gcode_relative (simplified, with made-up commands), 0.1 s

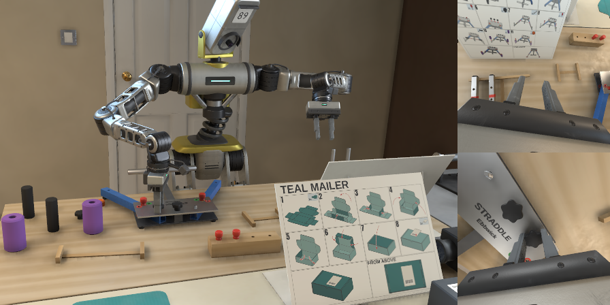R 495 -305 59, 0 0 -100, 94 -35 0, 30. L 457 275 253, 57 -15 -81, -26 -97 -1, 36. Base. Camera 1925 -550 670, -91 30 -28, 30 95 4

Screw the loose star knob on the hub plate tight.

T1 G91 G1 X-0.1 Y-0.4 Z-0.1 A0.0 B0.0 C-11.7 S25.5
